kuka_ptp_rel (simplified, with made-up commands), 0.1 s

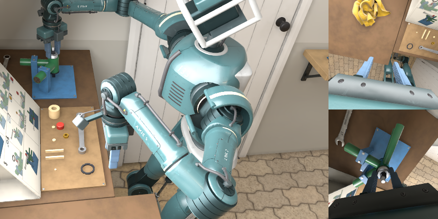R joints 76 64 -70 87 -97 97 71, 485 -411 135, 0 0 -100, -76 -65 0, 33. L joints 111 66 -81 118 111 -110 57, 356 279 294, 0 0 -100, 1 -100 0, 56. Torso joints 422. Base. Camera 496 950 1040, -27 -72 -64, -96 22 16

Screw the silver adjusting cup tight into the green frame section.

R: PTP_REL {A1 -0.43, A2 -0.11, A3 0.61, A4 -0.22, A5 -0.07, A6 0.17, A7 12.31}
R: GRIP(1.2)
